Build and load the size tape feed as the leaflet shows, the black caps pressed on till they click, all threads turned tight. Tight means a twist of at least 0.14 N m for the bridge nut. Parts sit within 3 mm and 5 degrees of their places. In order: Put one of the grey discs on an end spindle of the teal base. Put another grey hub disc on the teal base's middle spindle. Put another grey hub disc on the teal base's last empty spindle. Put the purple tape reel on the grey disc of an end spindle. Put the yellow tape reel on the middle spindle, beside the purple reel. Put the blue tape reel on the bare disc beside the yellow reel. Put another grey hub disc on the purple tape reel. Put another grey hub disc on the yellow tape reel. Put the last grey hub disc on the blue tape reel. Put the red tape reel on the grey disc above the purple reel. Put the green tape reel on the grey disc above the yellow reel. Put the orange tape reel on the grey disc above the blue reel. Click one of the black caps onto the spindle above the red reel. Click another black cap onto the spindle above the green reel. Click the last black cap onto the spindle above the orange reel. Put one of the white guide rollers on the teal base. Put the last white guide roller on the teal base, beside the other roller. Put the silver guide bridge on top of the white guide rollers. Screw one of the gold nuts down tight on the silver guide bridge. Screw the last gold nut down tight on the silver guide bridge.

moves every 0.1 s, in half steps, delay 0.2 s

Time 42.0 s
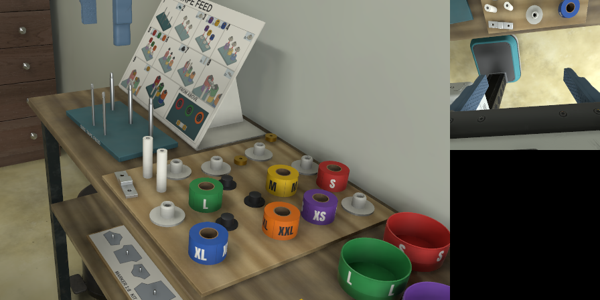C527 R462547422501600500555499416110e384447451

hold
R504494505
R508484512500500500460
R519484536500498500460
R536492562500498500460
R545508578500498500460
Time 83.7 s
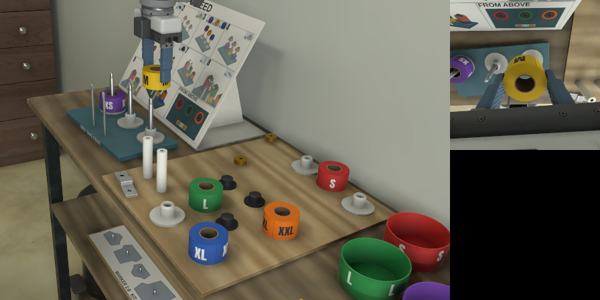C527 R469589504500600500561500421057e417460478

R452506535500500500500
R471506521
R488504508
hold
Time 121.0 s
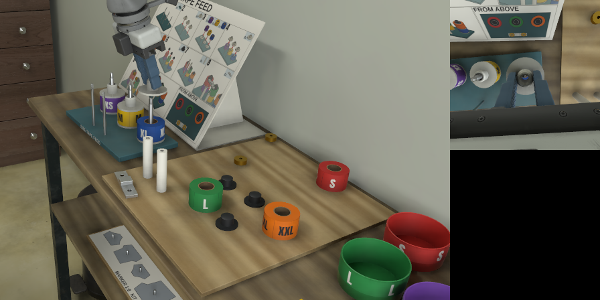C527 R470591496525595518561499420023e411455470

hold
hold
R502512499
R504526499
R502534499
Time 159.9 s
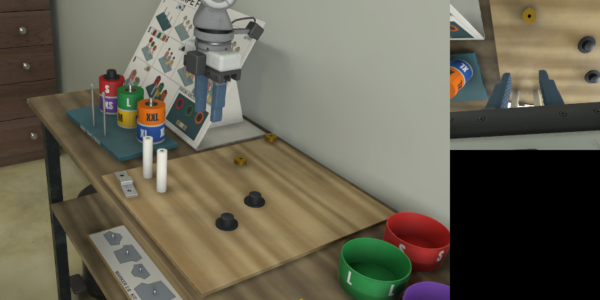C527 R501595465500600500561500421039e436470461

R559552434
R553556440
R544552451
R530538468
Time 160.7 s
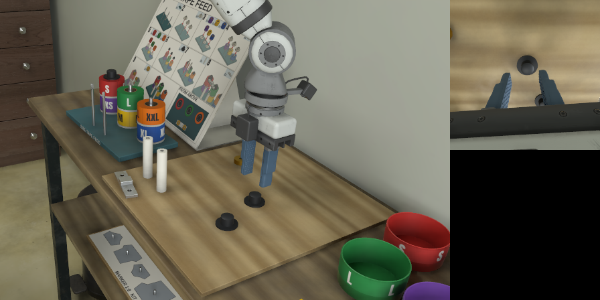C527 R522612441500600500561500421039e454491449

hold
R500512500
R500528500
R500538500
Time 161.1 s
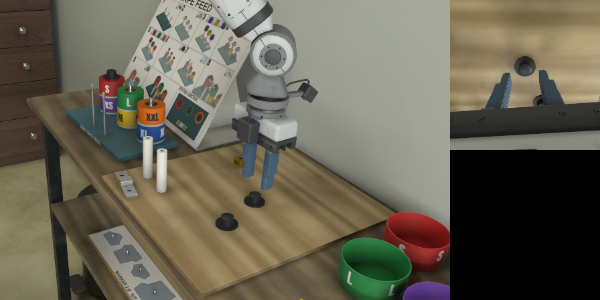C527 R523613441500600500561499421039e454492448

R498538501500500500473
R500524500
R500510500
hold
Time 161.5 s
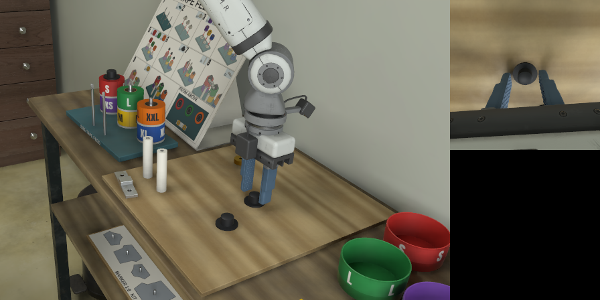C527 R523621441500600500561500421037e457496448

hold
hold
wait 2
R498484501
R492466507
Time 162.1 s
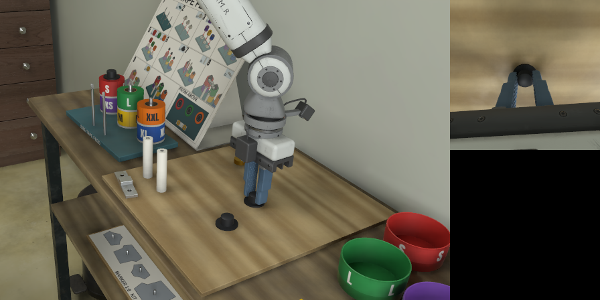C527 R523621441500600500561500421021e457497448

R470458532
R446458558
R432460573
R427464576
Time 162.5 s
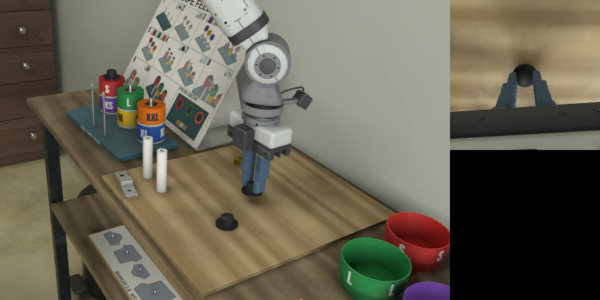C527 R520616444501600500561499421021e454492450

R427466576
R427466576
R427466576
R427466576
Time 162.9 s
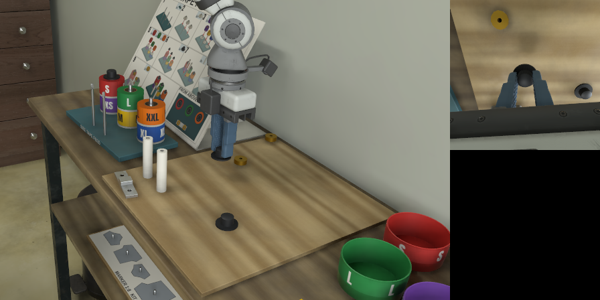C527 R505608461501600499561499421021e444478459

R427468576
R427468576
R427466576
R427466576
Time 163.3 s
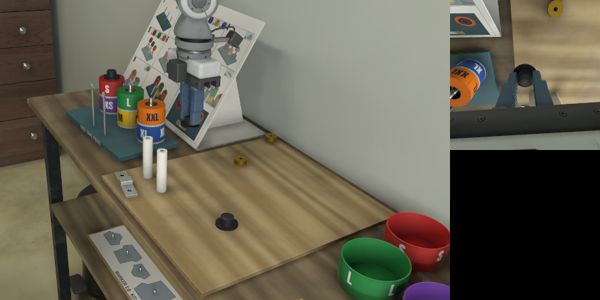C527 R491601475501600499561499421021e433468468

R427470578
R427474578
R431484575
R437492567
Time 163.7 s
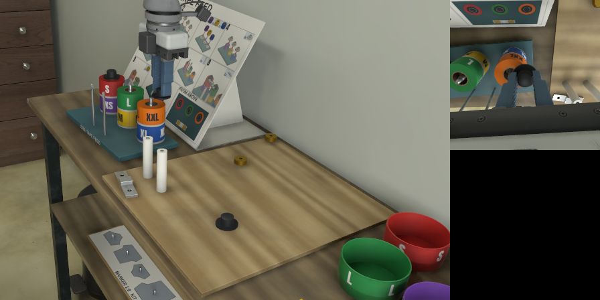C527 R473593495501600499561499421021e420461475

R448500557
R459506544
R473508529
R484506517
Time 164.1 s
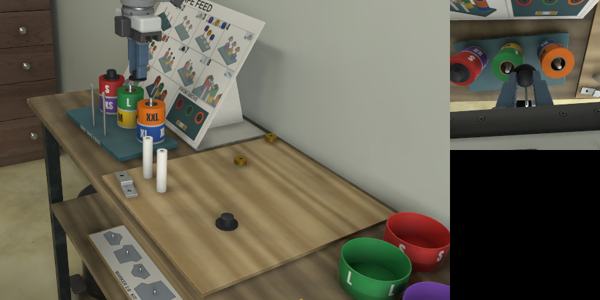C527 R460591508500600500561499421021e412458482

R492502509
hold
hold
hold
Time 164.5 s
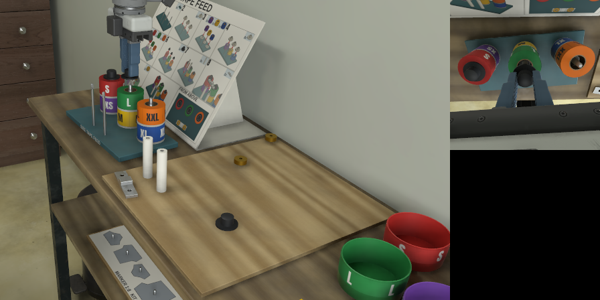C527 R455593514500600500561500421021e410458484

R502512499
R502524499
R502528499
R502528499
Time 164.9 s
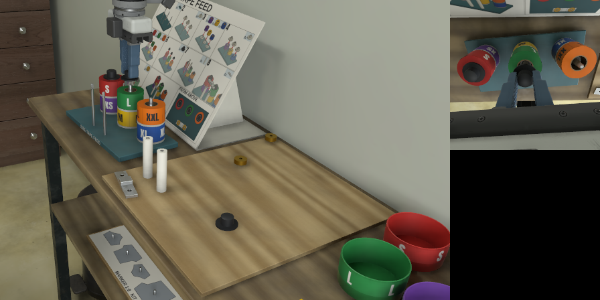C527 R455594514500600500561500421021e411459485

R500528500
R500528500
R500526500
R500530500
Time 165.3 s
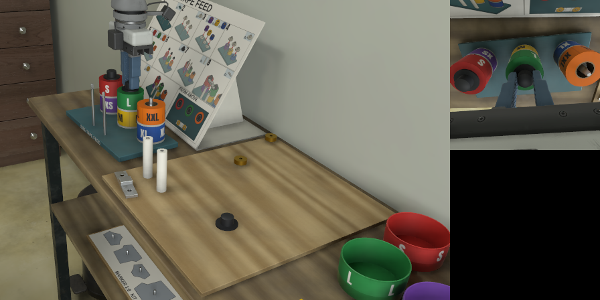C527 R455600514500600500561500421022e415462487

R500526500
hold
hold
R500512500
R500498500
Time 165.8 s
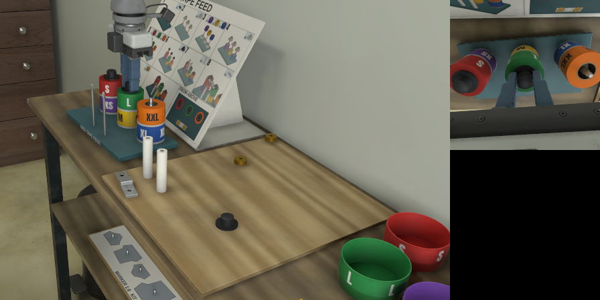C527 R455601514501600500561500421021e416463488

R500496500
R500494500
hold
hold
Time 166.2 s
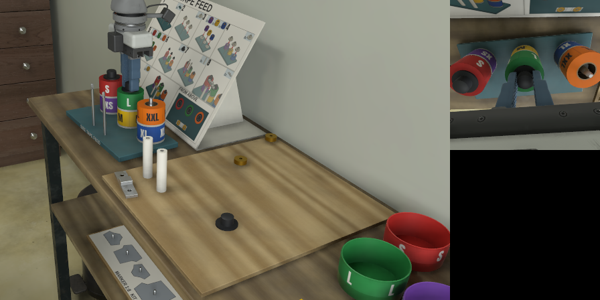C527 R455601514500600500561500421021e416463488

R500494500500500500515
hold
hold
hold
hold
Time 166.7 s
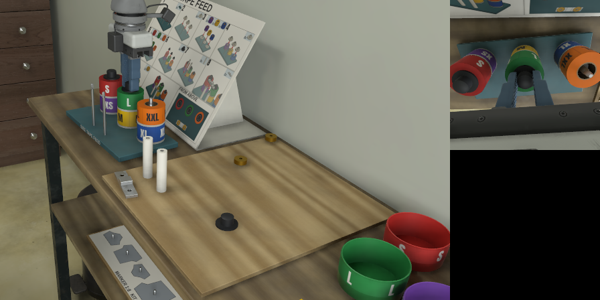C527 R455601514500600500561500421021e416462488

R500502500
hold
hold
hold
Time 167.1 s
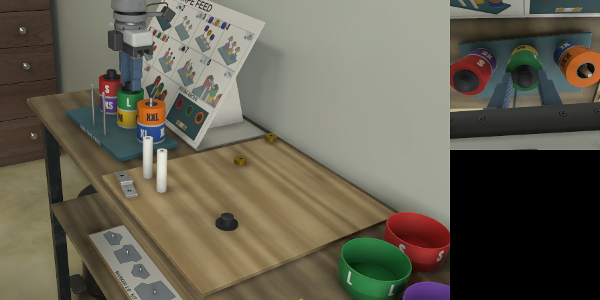C527 R455600514500600500561500421036e416462488

R500486500
R503472495500500500503
R518468470
R536472439
R549484420
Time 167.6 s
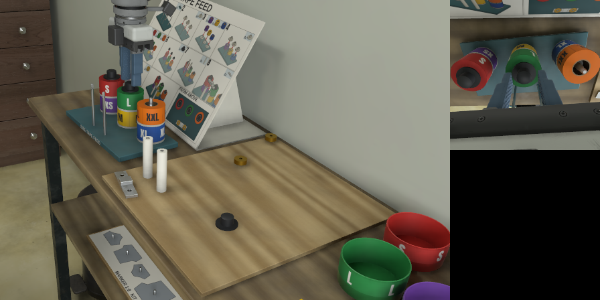C527 R456596513500600500561500421037e414461486

R552494415
R553500413
R554502410
R554502410
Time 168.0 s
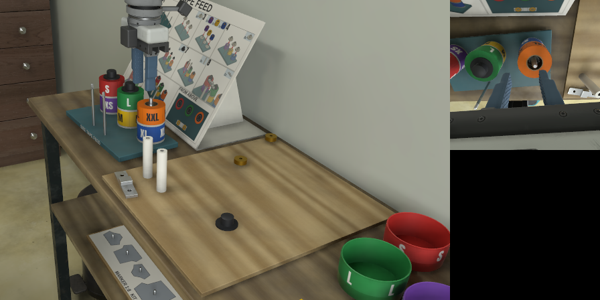C527 R466593496500600500561500421039e416459477

R553500411
R553500411
R555500412
R555500412
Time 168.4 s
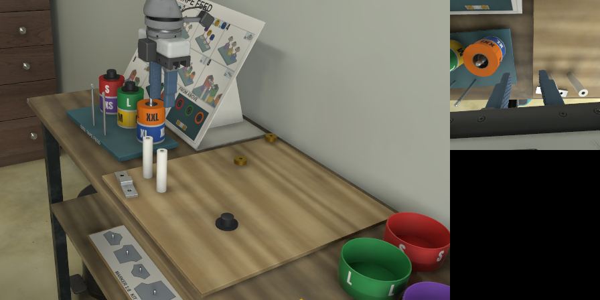C527 R478594476500600500561500421039e422461467

R553502413
R553504413
R553510413500500500500
R553522413
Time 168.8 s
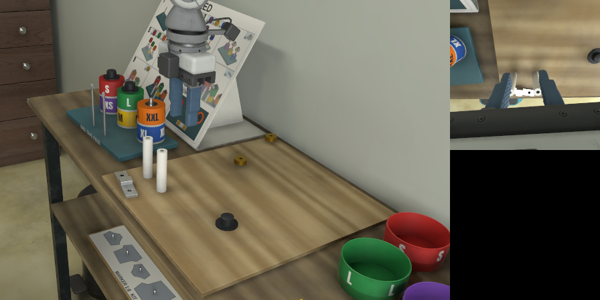C527 R490594457500600500561500421039e428464458

R552534415
R550544422
R545552428
R539556436
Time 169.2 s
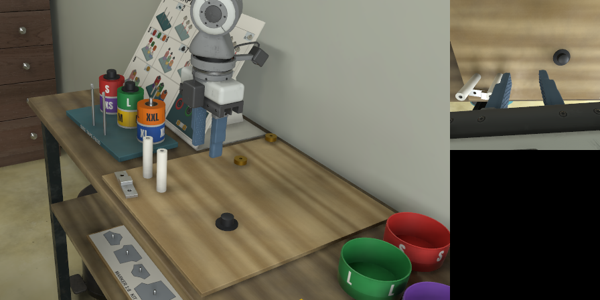C527 R501599438500600500561500421039e437472448

R532552447
R522536462
R512522478
R505508490
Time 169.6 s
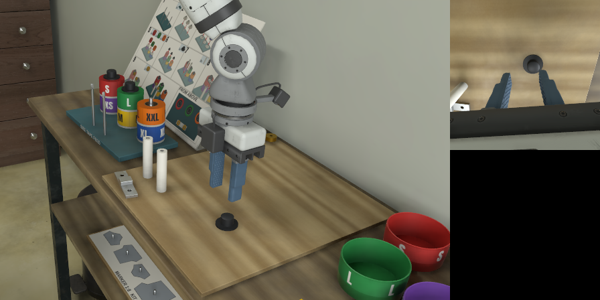C527 R509611425500600500561500421039e447483440

R501502498
hold
hold
R500514500
R500530500
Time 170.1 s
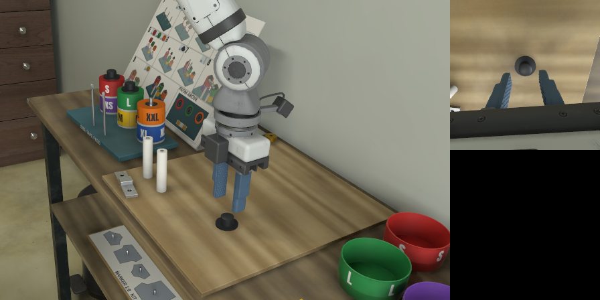C527 R510613422500600500561500421039e449486438

R500538500
R500536500500500500473
R500524500
R500510500
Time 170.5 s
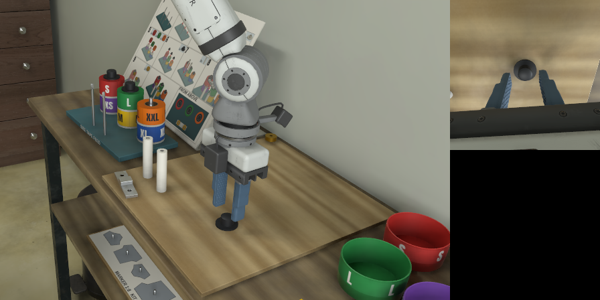C527 R510618422500600500561500421039e451490437

R500502500
hold
hold
hold
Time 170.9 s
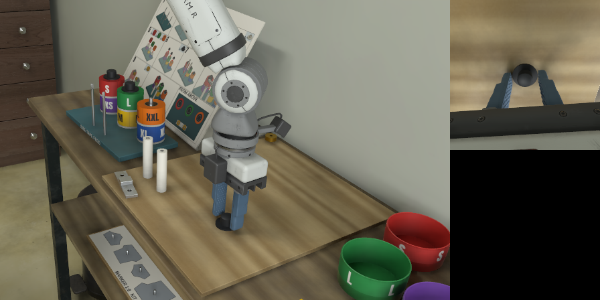C527 R510621422500600500561500421033e452492437

hold
hold
R498484501
R495466506
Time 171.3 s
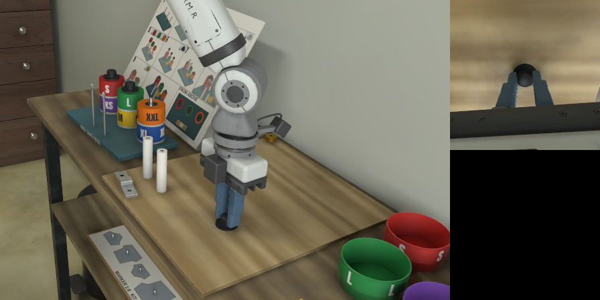C527 R510621422500600500561500421021e452492437

R484450530
R469444557
R455452578
R449464586
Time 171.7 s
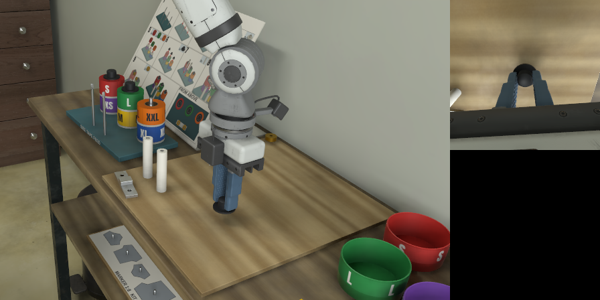C527 R508613427500600500561500421021e449487439

R448472591
R446474591
R446476591
R446476591
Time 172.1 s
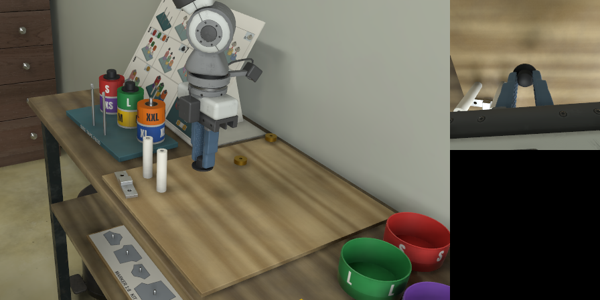C527 R497606446500600500561499421021e441475450

R449476593
R448474591
R448474591
R448474591
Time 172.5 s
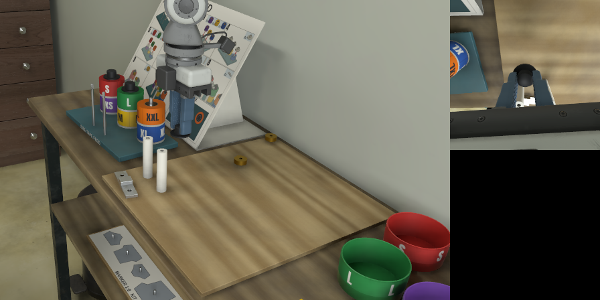C527 R486600467500600500561499421021e432467461

R451476586
R457480578
R465484563
R471486549
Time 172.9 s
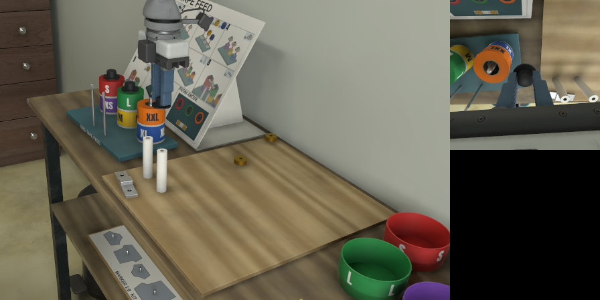C527 R476596484500600500561500421021e423462470

R481490533500502500500
R489494520
R497498509
hold
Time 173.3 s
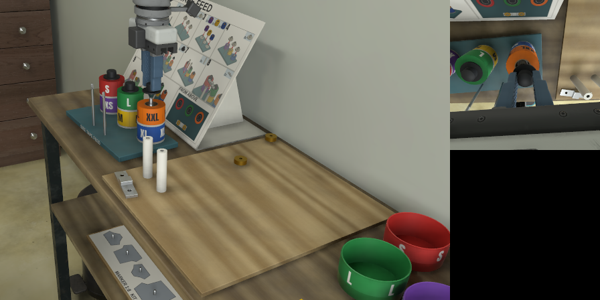C527 R469593496500600500561500420021e418460475

hold
R499512498
R501524498
R502528499
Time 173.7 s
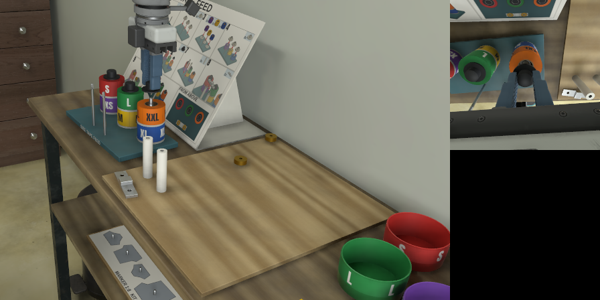C527 R469593496500600500561500420021e417460476

R500528500
R498528501
R500530500
R500526500
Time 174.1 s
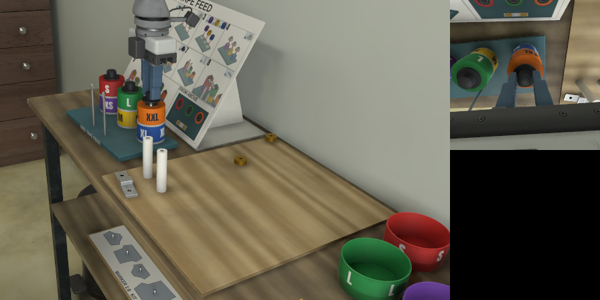C527 R469599496500600500561500420021e421462477

R500528500
R500526500
hold
hold
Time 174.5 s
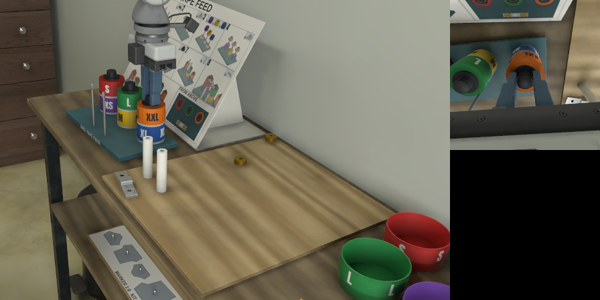C527 R469601496501600500561500420021e424464478

R500512500
R500498500
R500496500
hold
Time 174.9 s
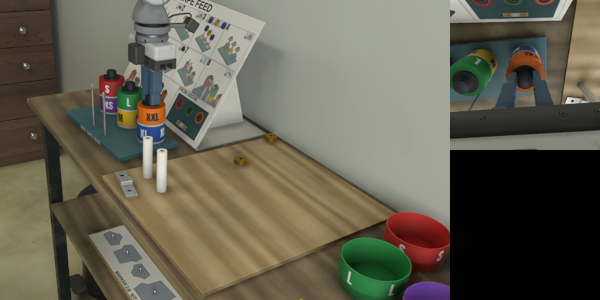C527 R469601496500600500560500420021e423464478

hold
R500496500500500500515
hold
hold
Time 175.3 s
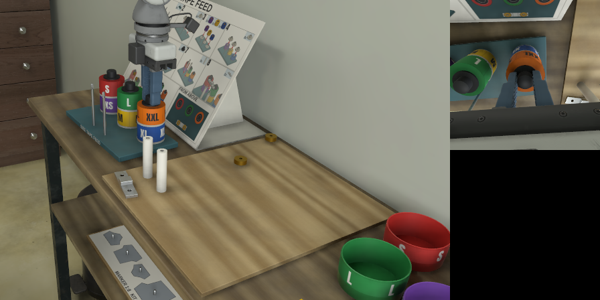C527 R469601496500600500561500420021e423464478

hold
hold
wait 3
R500488500
R500476494
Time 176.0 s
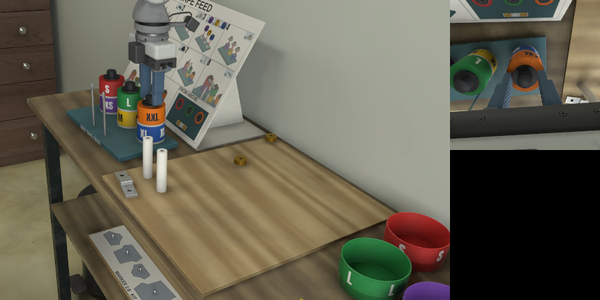C527 R469600496500600500561500420036e423463478

R501472470
R506476444
R510490422
R508504410
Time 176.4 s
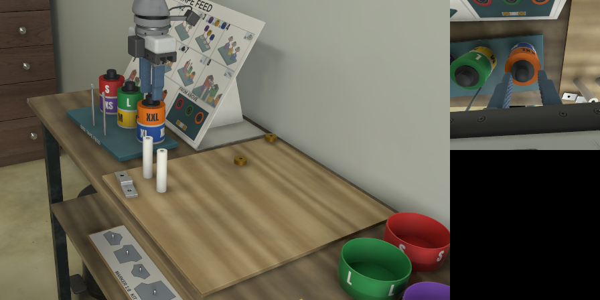C527 R469597495500600500561500420036e420461475

R509512405
R510512407
R509510418
R506508431
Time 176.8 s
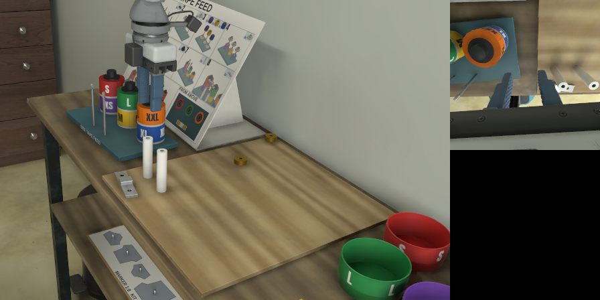C527 R471596475500600500560500420036e421460466

R504506451498498501500
R503504470
R500502487
hold
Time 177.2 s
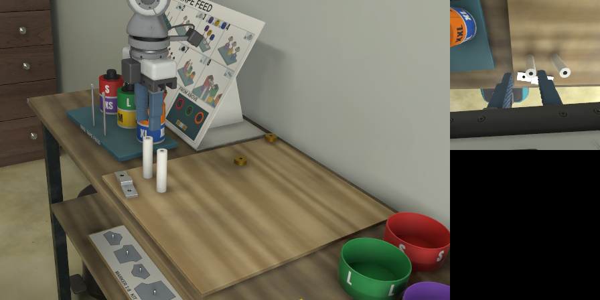C527 R472598460500600500561500421036e423461458

R500498500
hold
hold
hold
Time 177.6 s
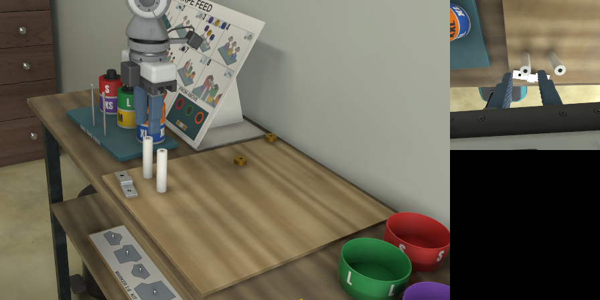C527 R472598458500600500561500421036e424461458

R500510500
R502522499
R502540499
R500552500
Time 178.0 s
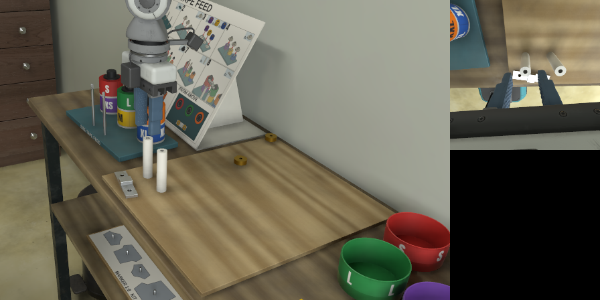C527 R473600458500600500561500421036e424461458

R500546500
R500532500502500499476
R500518500
R500508500
